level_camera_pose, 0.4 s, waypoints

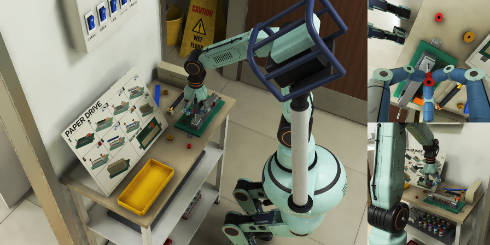R 41 1165 1169, 0 100 0, -86 0 51, 13, tips 0 -14 131, 13 7 131, -13 7 132. Base. Camera 1272, 0 72 69, 100 0 0
R510791542500600500414500551013t500500500i500500500m500500500 B500500500

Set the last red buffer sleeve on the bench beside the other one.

R502793523500600500414500551000t500502499i496498498m504498498
